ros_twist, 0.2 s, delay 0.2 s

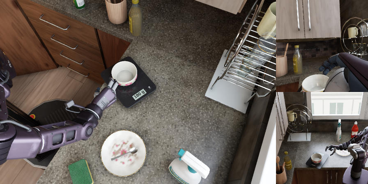R 382 -331 136, 40 72 -56, 90 -19 39, 50, tips 12 8 104, 20 70 105, 6 70 105, -8 34 55, -18 33 50. Camera 266 -720 865, 25 36 -90, 81 -58 -1

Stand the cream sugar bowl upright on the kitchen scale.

finished: true
